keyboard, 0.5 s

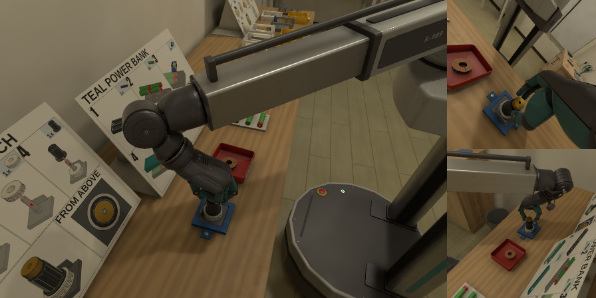R -17 476 365, 0 100 0, 100 0 -6, 33, tips 15 24 122, 24 71 123, 6 72 123, -8 31 78, -18 32 70. Camera 1358, 1 68 73, 100 -1 0

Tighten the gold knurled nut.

> x17 thumb 1 11 0 index 0 -9 0 middle 0 -8 0
